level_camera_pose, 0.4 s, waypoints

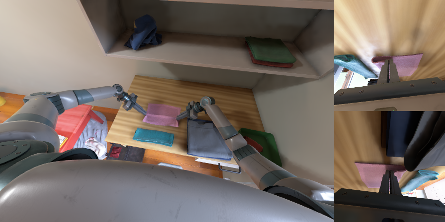R 85 748 402, -63 78 1, -15 -11 -98, 4. L -175 749 446, 62 76 -21, 20 11 97, 4. Base. Head 10 58. Camera 1583, 0 85 53, 100 0 0
R521687350437578501485489402004 L456687362562576479520511597004 B500500500 E500500

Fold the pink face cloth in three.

R522687351437578500485488402003 L456688362561576478520512597006
